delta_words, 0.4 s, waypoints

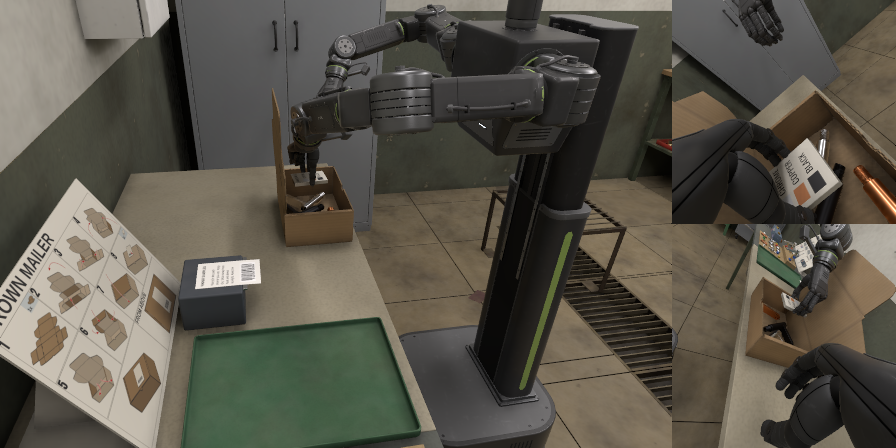R 1 437 1344, 0 100 -1, -34 -1 -94, 32, tips 12 17 104, 18 62 105, 4 61 105, -11 62 102, -24 63 92. L -56 477 1043, 1 100 0, 26 -1 -96, 50, tips 13 -7 105, 20 -69 105, 5 -69 105, -9 -35 48, -18 -34 43. Base. Camera 1398, 1 51 86, 100 -2 0

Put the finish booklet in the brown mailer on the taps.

R near 1 tipaway 0 close 1t500501500i499499499m500500500l500500500 L left 5 down 67 away 12 tipaway 0 close 15t501481498i499510499m500510498r500500501l500500500 B500500500
